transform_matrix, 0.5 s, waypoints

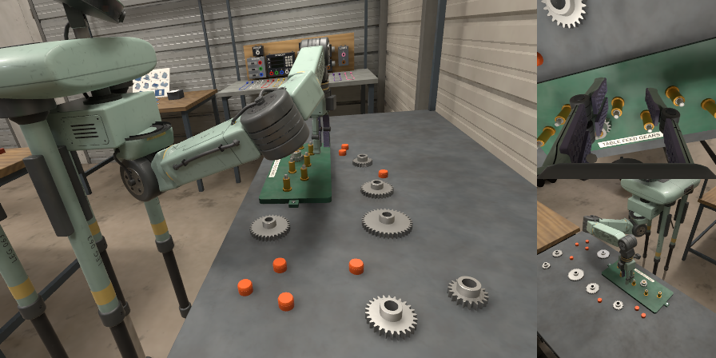R 613 238 90, 0 1 -100, -26 -97 -1, 47. Base. Camera 639 -640 387, -19 89 -41, 98 16 -11
matrix: 0.967 -0.255 -0.002 0.613 -0.255 -0.967 0.006 0.238 -0.003 -0.005 -1.000 0.090; gripper: 0.047
base: 0.000 0.000 0.000

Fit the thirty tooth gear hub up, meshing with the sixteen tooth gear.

matrix: 0.967 -0.256 0.002 0.743 -0.256 -0.967 0.000 0.116 0.002 -0.001 -1.000 0.076
